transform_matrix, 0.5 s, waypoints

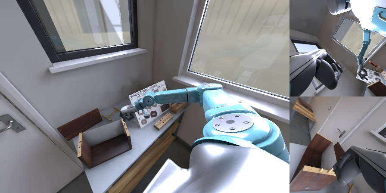R 473 -254 1004, 16 19 -97, 70 67 25, 0, tips 22 44 81, 17 48 124, 6 44 74. L 355 161 1192, 27 -81 -51, -3 52 -85, 0, tips 21 -44 80, 17 -48 124, 6 -44 74. Base. Head -44 37. Camera 98 -61 1492, 58 -56 -59, -70 -72 0
right matrix: -0.695 0.700 0.162 0.473 0.718 0.668 0.195 -0.254 0.028 0.251 -0.967 1.004; gripper: 0.000; thumb: 0.022 0.044 0.081; index: 0.017 0.048 0.124; middle: 0.006 0.044 0.074
left matrix: -0.961 -0.027 0.274 0.355 -0.247 0.525 -0.815 0.161 -0.121 -0.851 -0.511 1.192; gripper: 0.000; thumb: 0.021 -0.044 0.080; index: 0.017 -0.048 0.124; middle: 0.006 -0.044 0.074
base: 0.000 0.000 0.000
head: -0.773 0.637

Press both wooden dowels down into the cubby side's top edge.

right matrix: -0.703 0.697 0.144 0.474 0.708 0.663 0.244 -0.255 0.075 0.273 -0.959 0.996; index: 0.017 0.048 0.125
left matrix: -0.961 -0.027 0.274 0.355 -0.247 0.525 -0.815 0.162 -0.121 -0.851 -0.511 1.192; thumb: 0.021 -0.045 0.081
head: -0.771 0.638
